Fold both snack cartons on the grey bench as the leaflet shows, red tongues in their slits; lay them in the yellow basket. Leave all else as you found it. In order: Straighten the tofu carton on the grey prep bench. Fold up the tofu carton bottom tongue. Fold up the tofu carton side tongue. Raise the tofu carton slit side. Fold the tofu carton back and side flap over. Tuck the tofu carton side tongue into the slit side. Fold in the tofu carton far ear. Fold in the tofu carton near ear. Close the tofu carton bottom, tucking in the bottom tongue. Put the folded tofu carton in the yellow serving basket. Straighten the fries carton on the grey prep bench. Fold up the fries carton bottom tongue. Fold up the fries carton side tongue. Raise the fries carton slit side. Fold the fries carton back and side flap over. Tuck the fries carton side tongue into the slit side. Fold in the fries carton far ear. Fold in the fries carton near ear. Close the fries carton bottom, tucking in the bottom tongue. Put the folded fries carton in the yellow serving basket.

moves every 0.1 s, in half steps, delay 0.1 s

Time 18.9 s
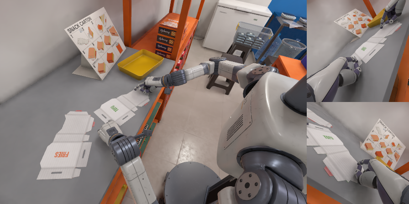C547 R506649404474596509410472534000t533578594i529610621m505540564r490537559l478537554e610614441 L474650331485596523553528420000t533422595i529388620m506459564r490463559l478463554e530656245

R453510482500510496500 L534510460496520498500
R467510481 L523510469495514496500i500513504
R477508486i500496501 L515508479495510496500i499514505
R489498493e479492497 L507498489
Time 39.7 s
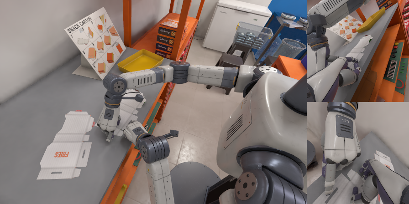C547 R475647337503599515479516404030t516516607i516578607m506544575r490540566l479539560e543603397 L498649332487597520551524417000t533422595i529388620m506459564r490463559l478463554e535656239

R506506517
R505506518
R503506512502500499500e502492511 Li501504502
R501500509506500498500e498488504
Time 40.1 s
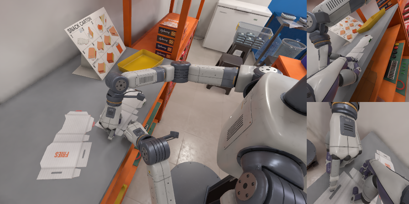C547 R476647339503599515479515403030t516516607i516578607m506544575r490540566l479539560e545603399 L498650332487597521551525418000t533422595i529386619m506459564r490463559l478463554e537656238

R500494507508500497500i500499501e493484497
R500486504512500497500 Li500507503
R502478506512500497500 L498510501i499508504
R505472511509500499500i500497500 Li499509504
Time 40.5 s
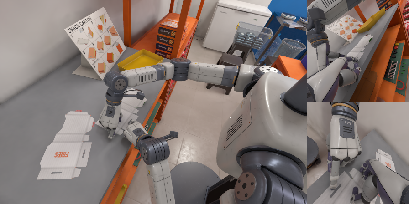C547 R477645340504598520479521404031t516516607i516580608m506544575r490540566l479539560e544600399 L498650333487597521551525418000t533422595i530384619m506459564r490463559l478463554e537656238

R508470521 Li499510504
R510476531497500499500 Li498513505
R515486538493500500500i501495499 Li497513505
R516500544489500502500 Li497514505
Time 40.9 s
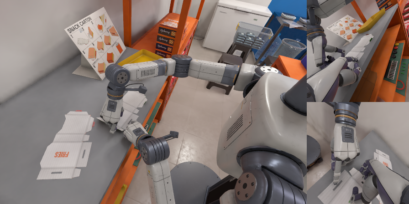C547 R478638344504597522479522405031t516516607i516580608m506544575r490540566l479539560e544597401 L498650333487597521551525417000t533422595i531385619m506459564r490463559l478463554e537656238

R516514544487498501500i501495500 Li497515505
R515526538488498500500 Li497514505
R509532530491500501500i499502502 Li497515505
R505528516i499503502 Li497516505
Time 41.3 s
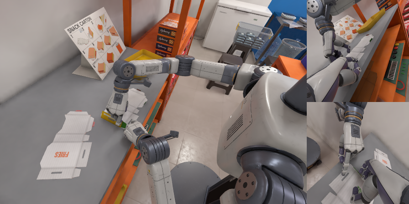C547 R482641352503599514479514403028t516516607i517574607m506544575r490540566l479539560e550601410 L498649333487597522551525417000t533422595i530386620m506459564r490463559l478463554e537656238

R504524510i499503501 Li497517505
R500522504 Li496518505
R498520501i500502500
R497514499 Li496518506
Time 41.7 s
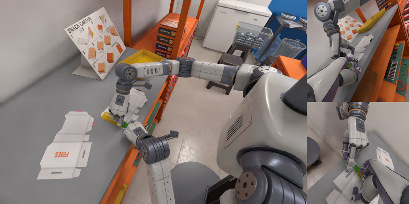C547 R482645354502599512479513403029t516516607i516577608m506544575r490540566l479539560e553604412 L498649333487597522550525417000t533422595i529388620m506459564r490463559l478463554e536656238

R497506499i500502500
R498488501 Li497518506
R498468501i499503501
R499450498500500500500 Li497518505
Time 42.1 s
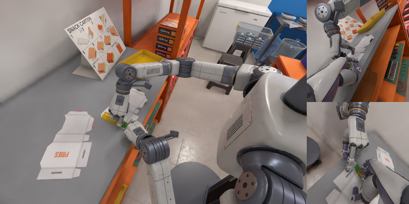C547 R482645354502599512479513403029t516516607i516577607m506544575r490540566l479539560e553604412 L498649333487597522550526417000t533422595i529388621m506459564r490463559l478463554e536656238

R501446502i500500501e495468508 Li497519505
R507466522497502499500i500499500
R513490546494506502500
R522504569492510503500
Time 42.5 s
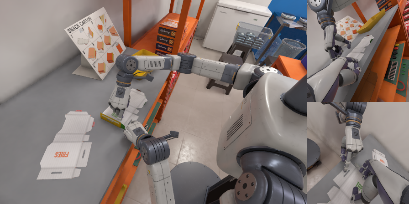C547 R484636356502599511478511403030t516516607i516578608m506544575r490540566l479539560e553599414 L498649333487597522550526418000t533422595i529389621m506459564r490463559l478463554e536657238

R529508583489510502500 Li497518504
R531508591488510503500 Li497518504
R531510594488512503500
R531508594488512503500e572510551
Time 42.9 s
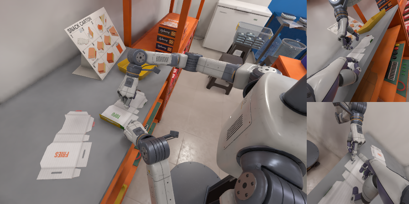C547 R490637373500600503470503405030t516516607i516578608m506544575r490540566l479539560e565604425 L498649333487597522550526418000t533422595i528391621m506459564r490463559l478463554e536657238

R531510591489512502500
R529516588490510504500
R526524578492508503500
R520530558496506500500
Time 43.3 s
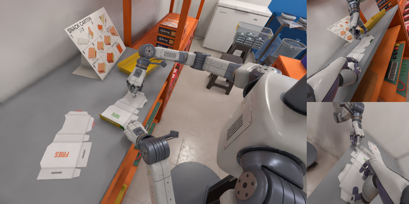C547 R496639392497600496463495407030t516516607i516578608m506544575r490540566l479539560e579606434 L498649333487597522550526418000t533422595i528391621m506459564r490463559l478463554e537656238

R511530536497504499500 Li498516504
R502518515
R500508504
hold
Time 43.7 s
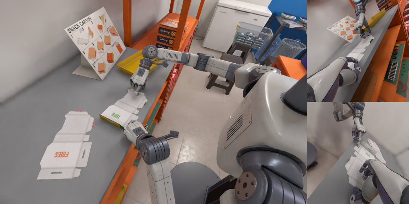C547 R499644399497600494460493408030t516516607i516578608m506544575r490540566l479539560e586609437 L498649333487597522550526418000t533422595i529391621m506459564r490463559l478463554e537656238

hold
R497500499
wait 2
R497502499 Li498515505
R494502499
hold
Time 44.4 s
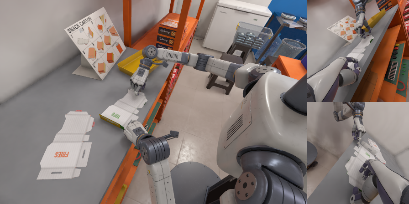C547 R499644398497600494460493408030t516516607i516578608m506544575r490540566l479539560e585609437 L498649333486597522550526418000t533422595i529390622m506459564r490463559l478463554e537656238

R497500499 Li498515504
Li498514504
hold
R506502501500502500500 Li498514504
R514506500500506500500
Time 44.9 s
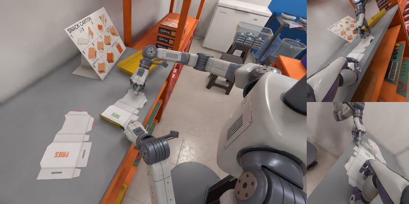C547 R498644398497600494460493408030t516516607i516578608m506544575r490540566l479539560e585609436 L498649333486597522551526418000t533422595i529390622m506459564r490463559l478463554e537656238

R516510499500508500500
R508516497
R498520497 Li498514503
R493516493
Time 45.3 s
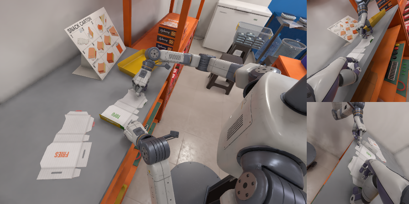C547 R501646398497600494457493410030t516516607i516578608m506544575r490540566l479539560e589610438 L498649333486597522551526418000t533422595i529390622m506459564r490463559l478463554e537656238

R494510490
R493506485
R492506484 Li498515504
R494502490
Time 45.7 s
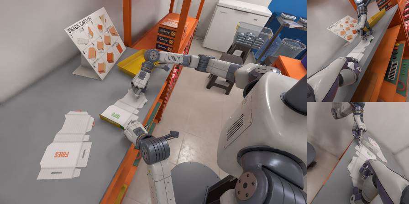C547 R500647396496600494457493410030t516516607i516578608m506544575r490540566l479539560e588611437 L498649333487597522551526418000t533422595i529390621m506459564r490463559l478463554e537656238

R497500495
R498496497 Li498515504
R498488497e495488503
R497478495
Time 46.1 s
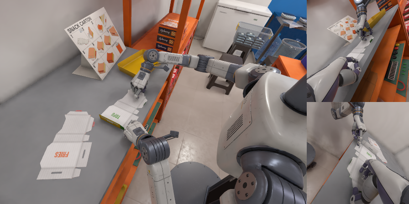C547 R499647395497600494457493410031t516515607i516578608m506544575r490540566l479539560e587611436 L498649333486597522551526418000t533422595i528391621m506459564r490463559l478463554e537656238

R496468493t500501499
R494456490 Li499515505
R491446482
R487438472
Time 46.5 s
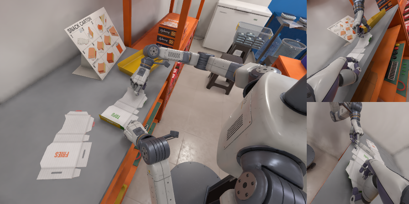C547 R499639394496600494457493410031t516515607i516578608m506544575r490540566l479539560e586607437 L498649333486597522551526418000t533422595i528391622m506459564r490463559l478463554e537656238

R479432459 Li499514504
R471430447t501501499
R467438433
R463452422e439472470
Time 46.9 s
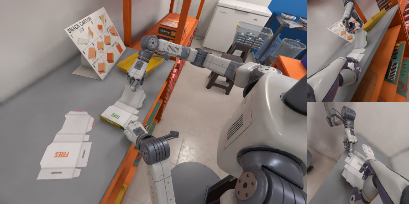C547 R495625386496600494457493410030t516516607i516578608m506544575r490540566l479539560e579602435 L498649333486597522551526418000t533422595i529391622m506459564r490463559l478463554e537656238

R461468419499500498500e441476466 Li499513503
R459484420e443484462
R471486447
R491476486498500501500t500499500
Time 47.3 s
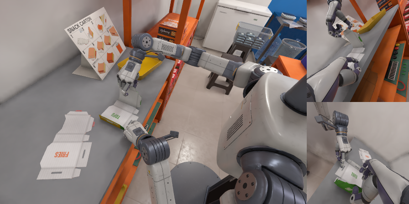C547 R487618369497600494457493410029t516517606i516578608m506544575r490540566l479539560e567597429 L498649333486597522551526418000t533422595i529391621m506459564r490463559l478463554e537656238

R516474533492500505500
R535486570480500510500 Li498513504
R545502590471500514500
R548512595466500514500
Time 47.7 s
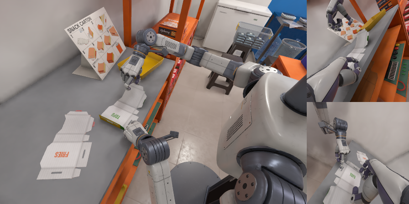C547 R491614377492599485457483411030t516517607i516578608m506544575r490540566l479539560e571598432 L498649333486597522551526418000t533422595i529391621m506459564r490463559l478463554e537657238

R543526587466500514500
R535546575469500515500e580548518 Li499512504
R526552559474500512500
R517542542481500507500
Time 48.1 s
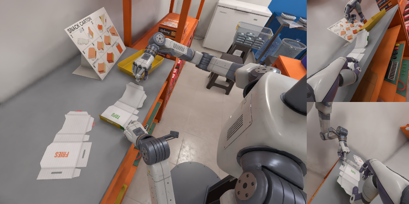C547 R500620393482591463461459418030t516516607i516578608m506544575r490540566l479539560e590609438 L498649333487597522551526418000t533422595i529390622m506459564r490463559l478463554e537656238

R508526524489500505500
Li499512503
hold
R497502499499500498500
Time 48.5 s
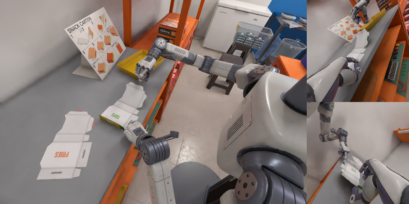C547 R502624397479588457462452421030t516516607i516578608m506544575r490540566l479539560e596614438 L498649333486597522551526418000t533422595i529391622m506459564r490463559l478463554e537656238

hold
R498504501t500505500i500495500
R497520499500498500500
R495538496500496500500i500495500
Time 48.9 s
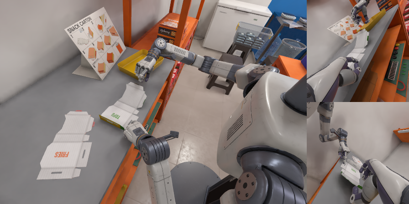C547 R502625397479587456462452421026t516519607i516576608m506544575r490540566l479539560e596614438 L498649333486597522551526418000t533422595i529390621m506459564r490463559l478463554e537656238

R490540485t501503500i501495500
R487530475i501495500
R485520472i500495500
R485512472t500501500i501495500
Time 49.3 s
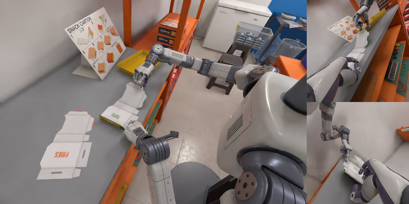C547 R500632394480587456463452421019t517523607i517569608m506544575r490540566l479539560e595617436 L498649333486597522551526418000t533422595i529391621m506459564r490463559l478463554e537656238

R488498477t500503500i501495500 Li498511504
R491486482t500504500i501495500
R489478483503500498500t500504500i500495500
R486476478508500495500t500504500i500495500
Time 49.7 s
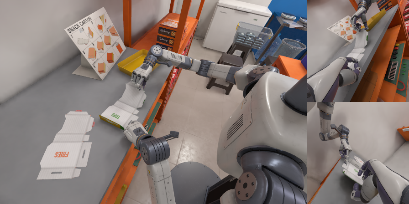C547 R498631389480588456463452420013t517526607i518564608m506544575r490540566l479539560e592618435 L498649333486597522551526418000t533422595i528390622m506459564r490463559l478463554e537656238

R487476475515500493500t500504500i500495500e475468506
R486478474521500492500t501504500i501495500 Li499512503
R485480472526500488500t501504500i501495500
R485482472525500487500t500504500i500495500
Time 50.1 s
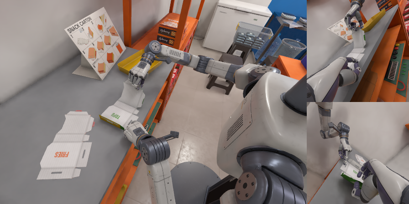C547 R495626384485593467461464415005t517531607i519558608m506544574r490540566l479539560e587612436 L498649333486597522551526418000t533422595i528390621m506459564r490463559l478463554e537656238

R485484472522500491500t500504499i501495499
R487490475521500492500t500504499i501495499
R489494479516500492500t500504499 Li499511504
R490494485513502494500t500504500
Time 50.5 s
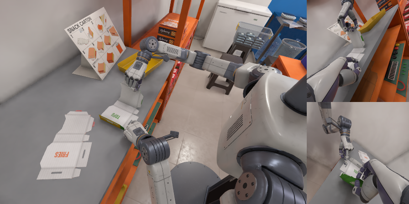C547 R493623379492598483459481411000t518535606i520552608m506544574r490540566l479539560e578605434 L498649333486597522551526418000t533422595i529390621m506459564r490463559l478463554e537656238

R494498490t500501500
R495500496503500498500t500501499i500498499m500500499
R493502488508500495500t501503497i501495497m500500497r500500497l500500498
R486500478515500493500t501506496i501494496
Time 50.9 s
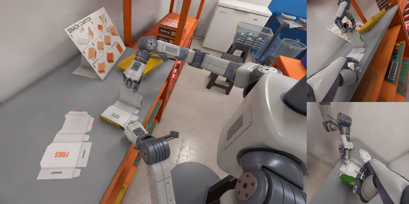C547 R492623377495599488458487410000t517537606i520550607m506544574r490540566l479539560e575602433 L498649333486597522551526418000t533422595i529390622m506459564r490463559l478463554e537656238

R484498470518498491500m500500497r500500497l501500497
R483498468520500490500t500507497i500494497m500500497r500500497l501500497
R480504461528500487500m500500497 Li499511503
R478506454531500485500m500500497r500500497l500500498
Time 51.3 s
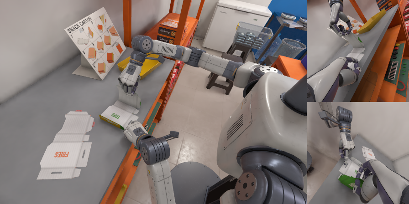C547 R489622372501600502458502409000t518537606i522549607m506545571r491540562l479539556e567598429 L498649333486597522551526418000t533422595i529390622m506459564r490463559l478463554e537656238

R484496470m500500497r500500497l500500498
R493484488
R495478492504500500500t501508496m500500497r499501497l500501498
R489480479510500496500e473470477
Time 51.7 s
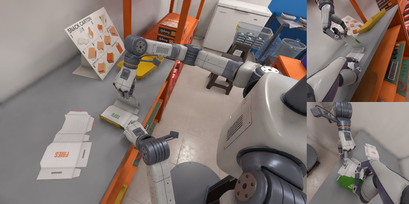C547 R487621367507599513458515410000t518536606i523549608m506545568r491540559l479539554e559592422 L498649333486597522551526418000t533422595i529390621m506459564r490463559l478463554e537656238

R481486462515500493500m500500497l500501498e462464462 Li499511503
R477492456518500491500e454462449
R476498451521498489500i497494495m500500497r500501499l500501499
R476506451523498488500
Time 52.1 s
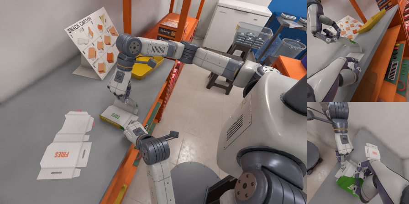C547 R484618359512596524459527413000t518536606i523549608m506545564r490541557l479541552e552585415 L498649333486597522551526418000t533422595i529390621m506459564r490463559l478463554e537657238

R482506464516500492500 Li499512504
R491504486508500497500r500502499
Li499512504
hold
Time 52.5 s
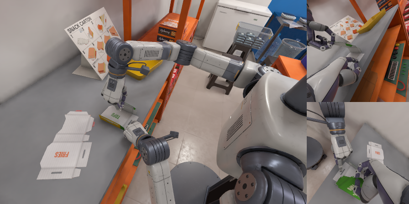C547 R481618354516593534461538416000t518536606i523549608m506545563r490543556l478541551e545581405 L498649333486597522551526418000t533422595i529390621m506459564r490463559l478463554e537657238

hold
hold
hold
hold
R498502501
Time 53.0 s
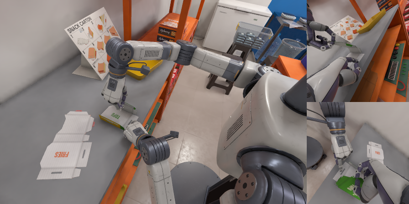C547 R481618354516593534461538416000t518536606i523549608m506545563r490543556l478541551e545581405 L498649333486597522551526418000t533422595i529390621m506459564r490463559l478463554e537657238

Rt503508497i499493495 Li498511504
hold
hold
Ri501495496
R499502506498500501500t501504498i501497498 Li499511503
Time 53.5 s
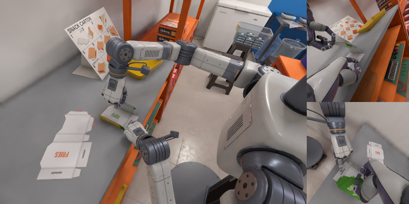C547 R481618354516593534461538416000t518537606i519549608m506545563r490543556l478541551e545581405 L498649333486597522551526418000t533422595i528390622m506459564r490463559l478463554e537657238

R502498511495500503500t500499500i500499500
R509492525485500507500t500497500i500502501
R517486546474500512500t500495500i499504501
R522486554470500512500t500490500i498515500m500500502r500499502l500499501
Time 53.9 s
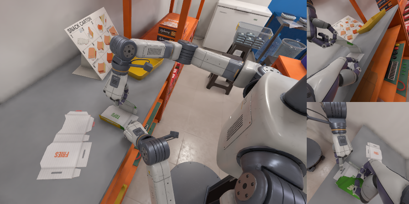C547 R483617357512595528460530414000t518535606i519550608m506545563r490543556l478541551e547583409 L498649333487597522551526418000t533422595i529390621m506459564r490463559l478463554e537657238

R519490549474500512500t498482501i497524499m500497504r500496503l500499504
R515492538478500509500t498484502i498519499m500500505r500499505l500499503
R512494535479500508500t497491501i498514499m500500506r500499504l501499505 Li499511503
R515486538479500508500t498497500m500500506r500501505l501499504
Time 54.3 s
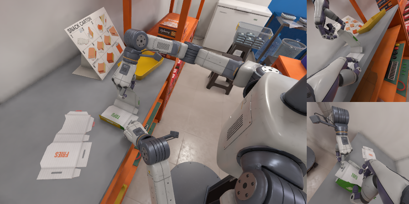C547 R487615366504599509458510410026t517517608i517573608m506544567r490541560l478540554e558589422 L498649333487597522551526418000t533422595i529390621m506459564r490463559l478463554e537657238

R519474545478500509500t499499499m500500506r500499505l501499504
R523472559474500512500m500500504l500500502e559516545
R528486575471500511500t501500499r500500502l500500502
R532502589470500512500r500500501
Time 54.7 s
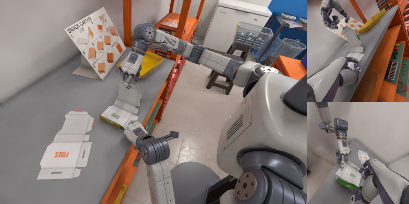C547 R491610376496600492458491410030t515516607i516578607m506544574r490540565l479539559e568594430 L498649333487597522551526418000t533422595i529390621m506459564r490463559l478463554e537656238

R531512591468500513500
R527514580472500513500
R517512558479500508500 Li499511504
R509508532489500505500
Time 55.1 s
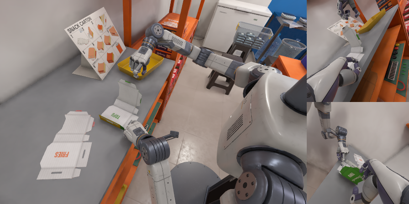C547 R497611392486595472460469414029t516516607i516578607m506544574r490540566l478539560e583602438 L498649333486597522551526418000t533422595i528390621m506459564r490463559l478463554e537656238

R501504513
hold
R498502501
Li499512504
hold
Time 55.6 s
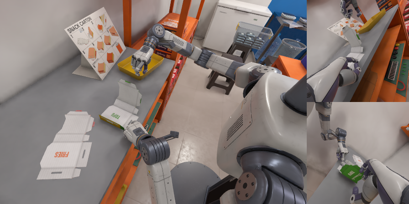C547 R498612395485594469460466415029t516516607i516578607m506544574r490540566l478539560e586604438 L498649333486597522551526418000t533422595i529390621m506459564r490463559l478463554e537656238

hold
Le510508515
Li499511503e529522534
Li499511503e542530552
Le546530558
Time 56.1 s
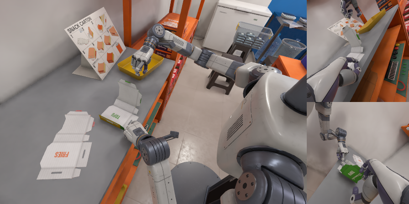C547 R498612395485594469460466415029t516516607i516578607m506544574r490540566l478539560e587604438 L498649333486597522551526418000t533422595i529390622m506459564r490463559l478463554e540658241

Li499512503e548526562
Le544520559
Le529512543
hold
